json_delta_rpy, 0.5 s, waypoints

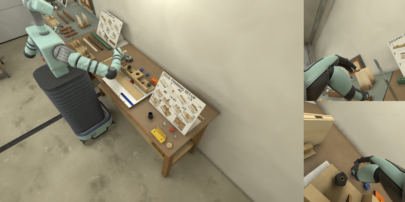R 511 -229 107, -2 -2 -100, 100 -2 -2, 0, tips 28 65 80, 24 93 101, 5 34 54. L 253 618 173, 78 14 -61, -46 -54 -71, 60, tips 12 -3 104, 18 -76 105, 4 -76 105. Base. Camera -139 -1324 1182, 39 46 -80, 76 -65 0

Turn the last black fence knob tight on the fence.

{"right": {"position": {"x": -6.3, "y": -8.0, "z": -2.4}, "rotation": {"roll": -0.4, "pitch": 2.1, "yaw": 20.5}, "thumb": {"thumb_x": 0.0, "thumb_y": -0.1, "thumb_z": 0.0}, "index": {"index_x": 0.0, "index_y": -0.2, "index_z": 0.1}, "middle": {"middle_x": 0.0, "middle_y": 0.0, "middle_z": 0.4}}, "left": {"position": {"x": 0.1, "y": 0.2, "z": -0.1}, "thumb": {"thumb_x": 0.2, "thumb_y": 0.5, "thumb_z": -0.2}, "index": {"index_x": 0.0, "index_y": -0.3, "index_z": 0.2}, "middle": {"middle_x": -0.1, "middle_y": -0.7, "middle_z": 0.0}}, "base": {"forward": 0.0, "left": 0.2, "turn_left": 0.0}}
